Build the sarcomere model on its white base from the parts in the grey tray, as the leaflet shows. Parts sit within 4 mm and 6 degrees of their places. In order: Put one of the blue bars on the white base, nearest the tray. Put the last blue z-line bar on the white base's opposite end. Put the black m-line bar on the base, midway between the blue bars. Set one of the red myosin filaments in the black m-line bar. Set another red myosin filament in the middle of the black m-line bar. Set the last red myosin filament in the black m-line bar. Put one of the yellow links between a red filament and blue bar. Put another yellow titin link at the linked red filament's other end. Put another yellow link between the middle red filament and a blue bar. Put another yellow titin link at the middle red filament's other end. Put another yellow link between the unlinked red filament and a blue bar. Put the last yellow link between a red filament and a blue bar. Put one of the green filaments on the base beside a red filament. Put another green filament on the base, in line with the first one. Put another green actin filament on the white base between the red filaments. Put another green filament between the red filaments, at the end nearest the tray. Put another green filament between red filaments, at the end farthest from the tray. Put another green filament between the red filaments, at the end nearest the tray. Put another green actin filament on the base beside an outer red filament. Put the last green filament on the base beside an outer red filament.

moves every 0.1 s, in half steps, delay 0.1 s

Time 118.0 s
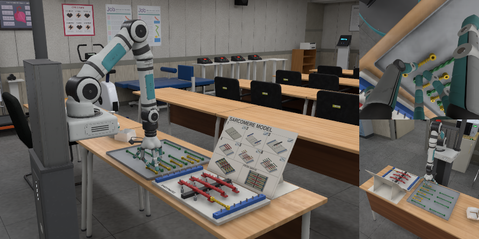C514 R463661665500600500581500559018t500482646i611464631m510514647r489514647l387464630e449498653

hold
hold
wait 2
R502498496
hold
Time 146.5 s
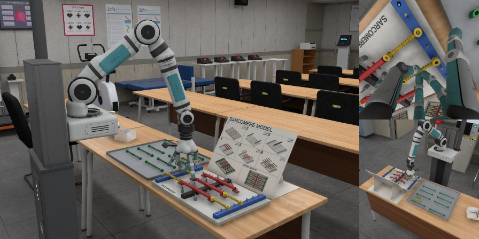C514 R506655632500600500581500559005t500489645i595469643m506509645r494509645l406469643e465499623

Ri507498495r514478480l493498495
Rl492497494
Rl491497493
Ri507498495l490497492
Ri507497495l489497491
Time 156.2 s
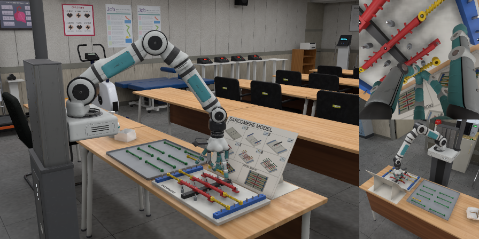C514 R542650619500600500581500558006t500490646i600467640m506510646r494510646l402468640e475510614

R553500401l505502503
R555500402r510479485l505502502
R555500406
R552502415
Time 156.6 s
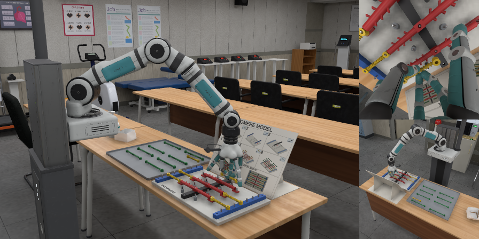C514 R554650598500600500581500559006t500489646i600467640m506509645r494509646l408470644e479518603

R545508425500502498500
R533514443
R520520462
R510516481
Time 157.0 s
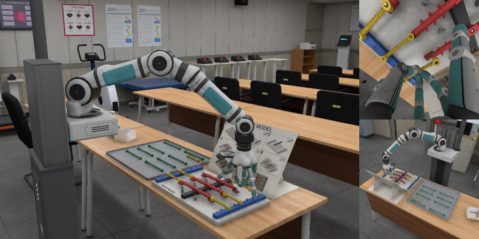C514 R564652582500600501582500558006t500489646i600467640m506509645r494509646l411471645e483529595

R503508494
hold
hold
hold
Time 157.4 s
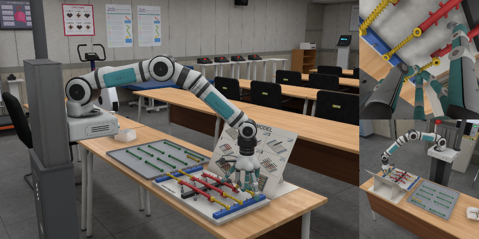C514 R566655580500600500582500558006t500489646i600467640m506509645r494509646l411471645e484533594

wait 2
R496496502
hold
R496496502
hold
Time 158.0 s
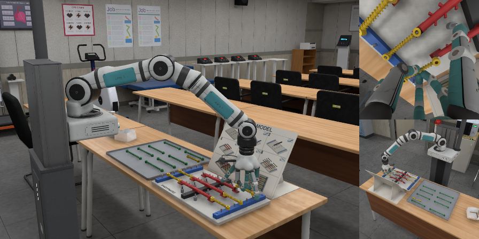C514 R566654580500600500582499558006t500489646i600467640m506509645r494509646l411471645e483532594

hold
Ri507498494m491480485r509479485l492497496
Rl484494490
Rl483494489
Ri507498493l486495489
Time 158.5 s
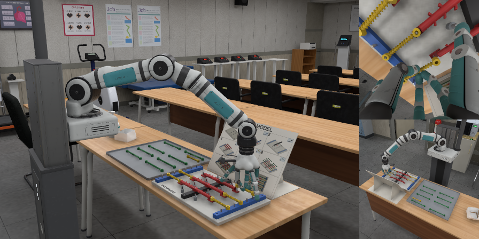C514 R566654580500600500582500558006t500489646i604466637m506509645r494509646l405469642e483532594

Ri506498494l490497492
hold
Rl496499497
hold
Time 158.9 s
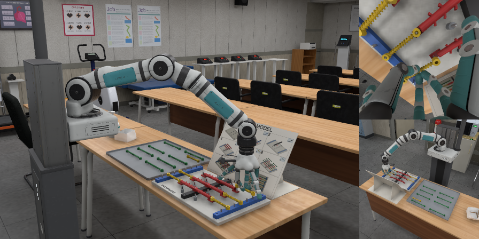C514 R566654580500600500582500558006t500489646i611464630m506509645r494509646l390464631e483532594

hold
R498500502498500500500
R498504502496500500500
R498510502
R498512500
